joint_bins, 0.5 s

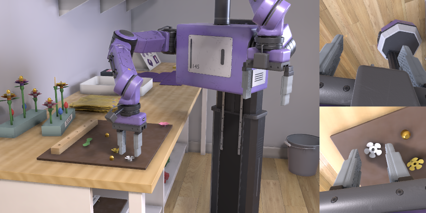R joints 94 2 67 60 81 87 9, 570 19 41, 0 0 -100, 35 -94 0, 42. L joints 155 -13 -36 103 49 -78 -21, 455 402 254, 0 0 -100, 0 -100 0, 94. Torso joints 712. Base. Camera 1353 845 484, -72 -64 -26, -67 74 0

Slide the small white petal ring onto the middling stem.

124 127 127 125 127 125 129 113 128 128 128 128 128 128 128 255 128 128 128 128
